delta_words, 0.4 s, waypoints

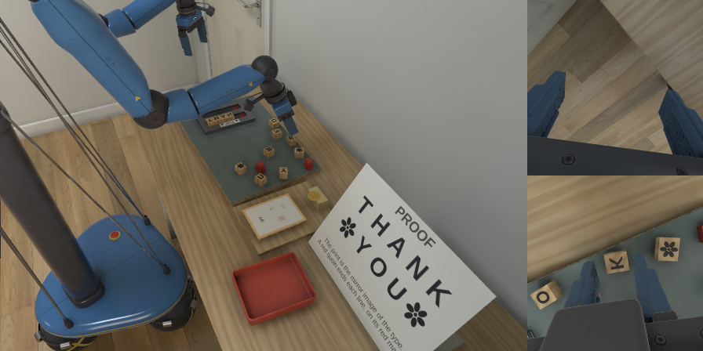R 84 732 969, 37 92 9, 25 0 -97, 37. L -252 657 1365, 9 100 3, -44 7 -89, 94. Camera 817, 0 70 72, 100 0 0

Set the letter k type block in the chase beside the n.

R right 8 down 40 away 2 L right 0
